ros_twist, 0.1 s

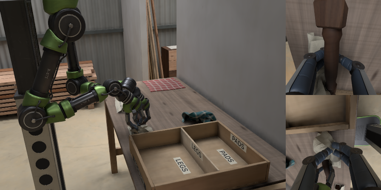R 338 -177 106, 14 5 -99, -99 2 -14, 0, tips 0 -8 145, 12 4 145, -12 4 146. L 399 -23 30, -4 0 -100, 100 -2 -4, 0, tips 0 4 142, 12 -5 145, -12 -5 145. Base. Camera 96 -1283 685, 23 91 -35, 96 -26 -4

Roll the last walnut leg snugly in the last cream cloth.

right_twist: {linear: {x: 0.000, y: 0.000, z: 0.000}, angular: {x: 0.00, y: 0.00, z: 0.00}}
right_gripper: {position: 0.000}
right_thumb: {thumb_x: 0.000, thumb_y: 0.000, thumb_z: 0.000}
right_index: {index_x: 0.000, index_y: 0.000, index_z: 0.000}
right_middle: {middle_x: 0.000, middle_y: 0.000, middle_z: 0.000}
left_twist: {linear: {x: 0.000, y: 0.000, z: 0.000}, angular: {x: 0.00, y: 0.00, z: 0.00}}
left_gripper: {position: 0.001}
left_thumb: {thumb_x: 0.000, thumb_y: 0.025, thumb_z: 0.000}
left_index: {index_x: 0.000, index_y: -0.038, index_z: 0.001}
left_middle: {middle_x: 0.000, middle_y: -0.016, middle_z: 0.001}
cmd_vel: {linear: {x: 0.000, y: 0.000}, angular: {z: 0.00}}
